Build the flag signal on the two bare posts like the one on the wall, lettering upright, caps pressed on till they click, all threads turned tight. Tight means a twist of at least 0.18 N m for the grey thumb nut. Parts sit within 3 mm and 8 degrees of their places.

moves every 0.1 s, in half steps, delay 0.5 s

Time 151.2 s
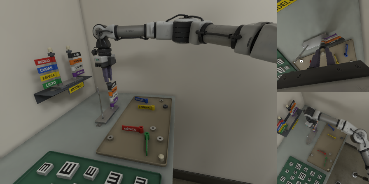C523 R461556420499600499543502590027e548500396

R500476500
R500476500
R500486500
hold
R500500500498502498473
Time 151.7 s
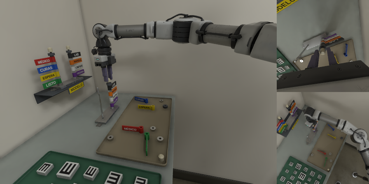C523 R461554420499600499543502590027e548500396

hold
R500502500500500500500
hold
hold
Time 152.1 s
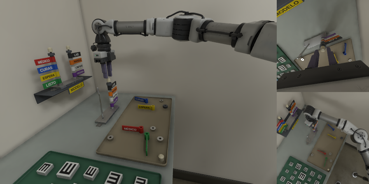C523 R461551420499600499543502590027e547498396

hold
hold
R500502500
R500506500
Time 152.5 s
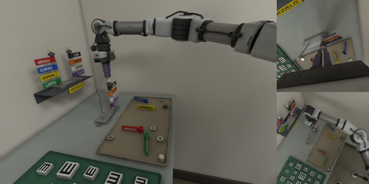C523 R461551420499600498543502590000e547498395

R500510500
R500514500
R500514500
R500520500
R500526500
R500530500
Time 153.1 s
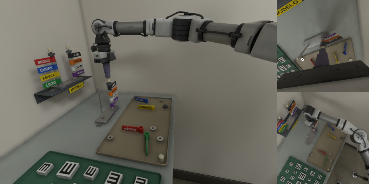C523 R461551420499600498543502590000e547498396

R500532500
hold
hold
R512520492
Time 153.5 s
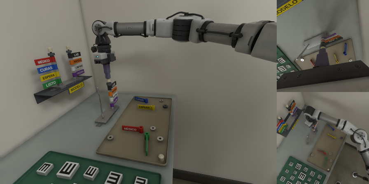C523 R461552420499600499543502590000e547499396

R524510481500498500500
R535510450504494509500
R539512420507490518538
R527526397511484527500
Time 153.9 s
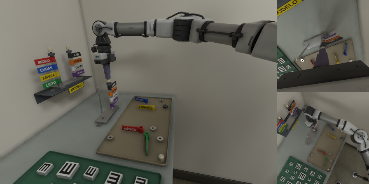C523 R460552420498600499543502590000e547499396

R511544390513482535500
R502560382512480541500
R498564381511480543500e547536518
R499564379511480545500e538550516
